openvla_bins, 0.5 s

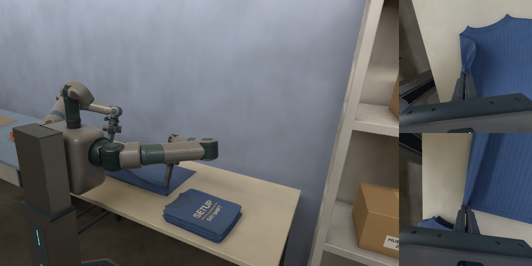R -195 298 1565, -21 98 1, 42 8 90, 4. L -614 108 1793, -20 98 2, 42 7 91, 4. Base. Camera 1664, 5 -95 -32

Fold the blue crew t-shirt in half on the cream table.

119 129 125 128 124 126 3 115 130 119 127 124 128 5 141 128 124
